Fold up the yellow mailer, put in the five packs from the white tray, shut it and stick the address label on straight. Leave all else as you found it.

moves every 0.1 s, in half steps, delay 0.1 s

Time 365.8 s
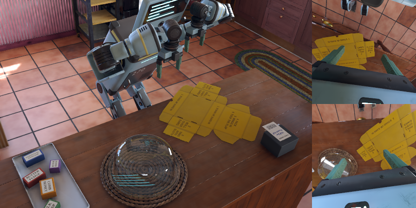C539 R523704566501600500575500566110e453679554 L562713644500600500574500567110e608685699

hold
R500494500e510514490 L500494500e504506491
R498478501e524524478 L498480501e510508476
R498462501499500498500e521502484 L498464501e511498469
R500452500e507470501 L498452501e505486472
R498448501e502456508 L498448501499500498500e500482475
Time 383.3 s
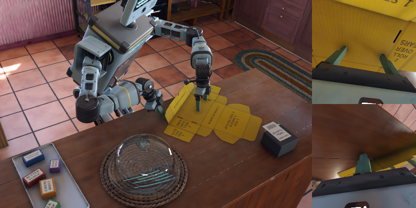C539 R520772568545589505535478591000e435722517 L576773596511599495545500589100e564712674

R520486462504500507500e499482498
R534478454504500507500e508480498
R546476459e526486502
R557476474502500504500
R561478490502500504500
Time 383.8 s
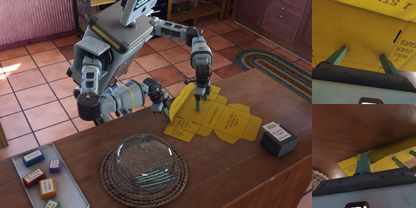C539 R528767559541591507536477591000e438718517 L576773596511599495545500589100e564712674

R562480510502500504500
R559488525
R550498539501500502500
R542508548502500504500
R528518556e552504517
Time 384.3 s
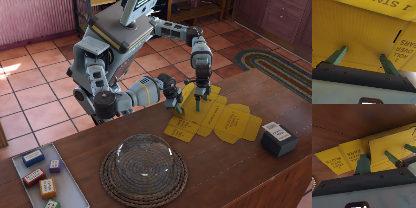C539 R544763567537592509536477590000e458718521 L576773596511599495545500589100e564712674

R512524557
R499526548
R490524537
R487518523
R491512509
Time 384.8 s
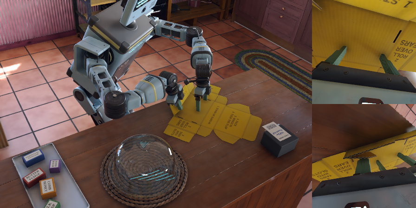C539 R543769579537592508536477590000e465721523 L576773596511599495545500589100e564712674

R519494472
R546478437501500502500
R565476422498496513500
R570484424492490523500e560470527 L495532503
R571494430490488528500 L503532514
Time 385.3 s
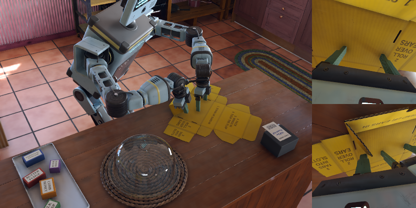C539 R553765566531595508536481591000e467719524 L576773596511599495545500589100e564712674

R568504432490490528500 L513532529
R557510437491490525500 L522532541
R550510446491490521500 L527534547
R548510449491492521500 L532534551
R541524458490494519500 L537534553
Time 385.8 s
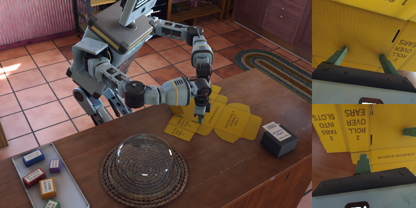C539 R568766548507600503529495596000e486714536 L577773599510599494546500589097e566712678

R534540466491494516500 L538534550
R526552472492494515500 L538534550
R517548484496496509500 L531534540
R510538497
R506528499 L517534518
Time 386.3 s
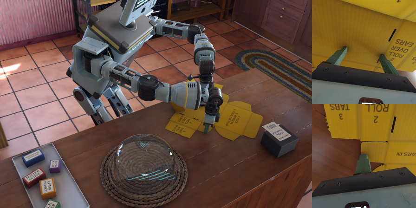C539 R574773541495600498525503597000e501717553 L581773605510599494545501589097e568712684

R505528497 L515534515
hold
hold
R504510498 L509532509
R499494494 L501532502
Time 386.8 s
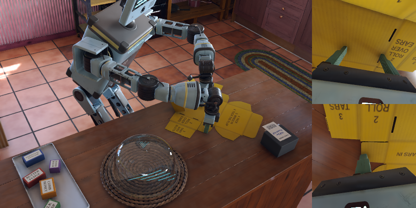C539 R574773541495600498524503597000e501717553 L581773605510599495545500589097e568712684

R480490479499504503500 L501532502e500508500
R464496467498506501500e461490448 L501532502
R472514474500504500500
R493526490
R503522501
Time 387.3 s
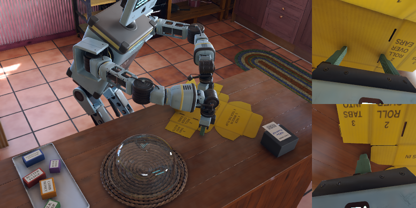C539 R568774537495600497527504596000e495716545 L581773605510599495545500589097e568711684

hold
hold
R507510505
R510508510
R512506518
R513504520499500498500
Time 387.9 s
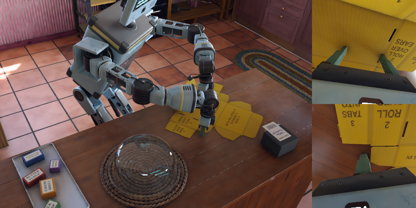C539 R568774537494600497527504596000e495717545 L581773605510599495545500589097e568711683

R511500512497502490500
R508498507493502479500
R508496507492504472500
R508496507493506470500
R508496507494506472500
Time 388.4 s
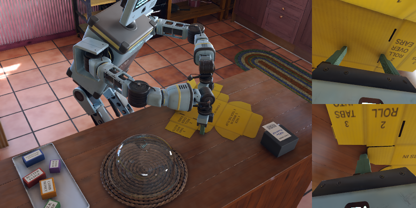C539 R569774539507599491531507595000e489717539 L581773605510599495545500589098e568711683

R506496508497508472500
R507496510502512474500e466500475
R506496511508518477500e471500479
R505496509512520480500
R505500509513520482500
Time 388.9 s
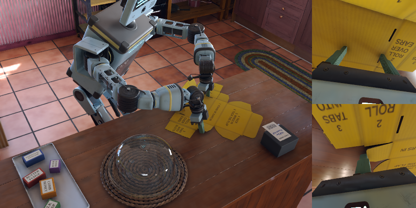C539 R569772539529595486543500590000e478717530 L581773605510599495545500589098e568711683

R504498507515520481500
R504496507516520480500
R506492506523516483500
R506490508531510486500
R507488510533508485500
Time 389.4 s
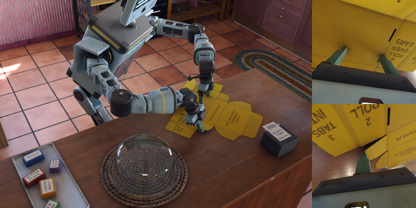C539 R569771540543590492557480580000e470720526 L581773605510599495545500589098e568711683

R508486511534506486500
R514476522529496491500
R521468530520486496500
R525464539508484502500e529482512
R526464540499488507500e542474518
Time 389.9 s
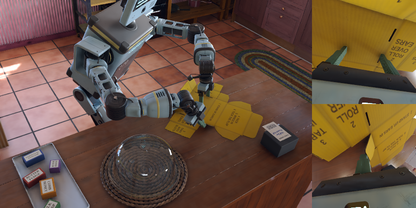C539 R572764546551584517553454572000e469721525 L581773605510599495545500589098e568711683

R528474544494488510500e550476525
R530488547493488513500e556478531
R530502552493488513500
R529514550492488511500
R526528545492488511500
